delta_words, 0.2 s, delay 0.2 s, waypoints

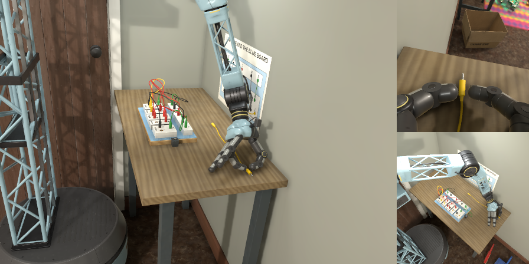R 219 604 961, 17 70 -69, -92 -14 -36, 14, tips 0 -19 158, 30 124 157, 0 18 160, -30 123 158. Camera 616, 4 44 90, 100 -8 0

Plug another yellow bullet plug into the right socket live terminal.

R down 3 close 1t500500500i500500500m500501500r500502499
